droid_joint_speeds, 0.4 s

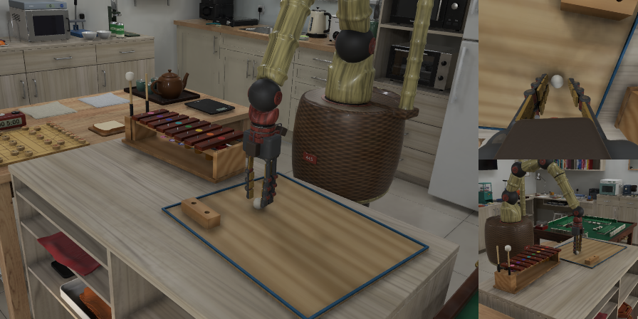R joints -15 24 40 85 0 31 5, 570 141 46, -1 -1 -100, 17 -99 0, 45. Torso joints 266. Base. Camera 1350 944 607, -61 -70 -38, -76 64 5

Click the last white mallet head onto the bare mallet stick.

[0.00, 0.03, 0.02, -0.01, 0.00, -0.04, 0.00, 0.66, 0.000, 0.000, 0.000, 0.000]
